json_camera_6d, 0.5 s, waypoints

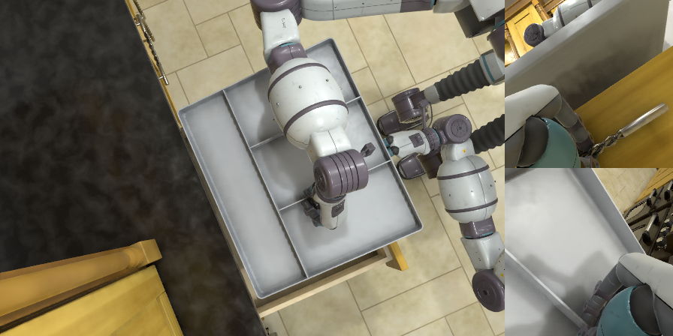R 138 70 1224, -40 -15 90, 36 88 31, 0, tips 23 49 152, 30 68 153, 6 68 153. L 309 -26 1419, -80 39 46, 46 -10 88, 0, tips 22 -52 152, 29 -69 153, 5 -69 153. Camera 2196, 0 -10 -99
{"right": {"position": [0.138, 0.070, 1.224], "rotation": [0.842, -0.448, 0.302, 0.358, 0.881, 0.308], "gripper": 0.000, "thumb": [0.023, 0.049, 0.152], "index": [0.030, 0.068, 0.153], "middle": [0.006, 0.068, 0.153]}, "left": {"position": [0.309, -0.026, 1.419], "rotation": [-0.391, -0.914, 0.103, 0.463, -0.099, 0.881], "gripper": 0.000, "thumb": [0.022, -0.052, 0.152], "index": [0.029, -0.069, 0.153], "middle": [0.005, -0.069, 0.153]}}

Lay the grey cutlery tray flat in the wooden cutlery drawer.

{"right": {"position": [0.174, 0.099, 1.220], "rotation": [0.822, -0.513, 0.248, 0.433, 0.845, 0.313], "gripper": 0.000, "thumb": [0.022, 0.078, 0.138], "index": [0.029, 0.050, 0.145], "middle": [0.006, 0.065, 0.151]}, "left": {"position": [0.314, -0.027, 1.416], "rotation": [-0.394, -0.914, 0.097, 0.459, -0.104, 0.883], "gripper": 0.000, "thumb": [0.024, -0.080, 0.138], "index": [0.029, -0.049, 0.145], "middle": [0.006, -0.062, 0.150]}}
